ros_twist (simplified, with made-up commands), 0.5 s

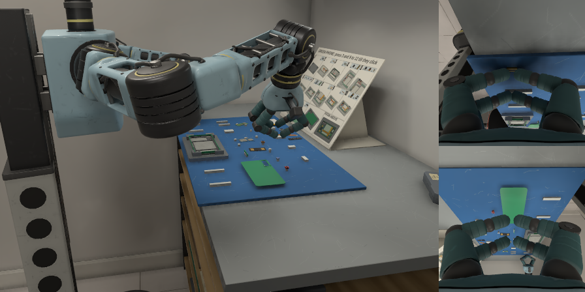R 418 -320 139, 7 33 -94, -98 19 0, 4, tips 19 -10 109, 19 10 109, -19 9 109, -19 -10 109. L 404 291 10, -8 -33 -94, 97 -24 0, 4, tips 18 10 110, 19 -10 110, -19 -7 108, -19 7 108. Base. Camera 2 -1026 401, 35 88 -33, 93 -37 -1

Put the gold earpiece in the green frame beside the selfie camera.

right_twist: {linear: {x: 0.000, y: 0.000, z: 0.000}, angular: {x: 0.00, y: 0.00, z: 0.00}}
right_gripper: {position: 0.004}
right_thumb: {thumb_x: 0.000, thumb_y: 0.000, thumb_z: 0.000}
right_index: {index_x: 0.000, index_y: 0.000, index_z: 0.000}
right_middle: {middle_x: 0.000, middle_y: 0.000, middle_z: 0.000}
right_ring: {ring_x: 0.000, ring_y: 0.000, ring_z: 0.000}
left_twist: {linear: {x: 0.001, y: 0.002, z: 0.030}, angular: {x: 0.00, y: 0.00, z: 0.00}}
left_gripper: {position: 0.000}
left_thumb: {thumb_x: 0.000, thumb_y: 0.000, thumb_z: 0.000}
left_index: {index_x: 0.000, index_y: 0.000, index_z: 0.000}
left_middle: {middle_x: 0.000, middle_y: 0.002, middle_z: -0.001}
left_ring: {ring_x: 0.000, ring_y: -0.002, ring_z: -0.001}
cmd_vel: {linear: {x: 0.000, y: 0.000}, angular: {z: 0.000}}
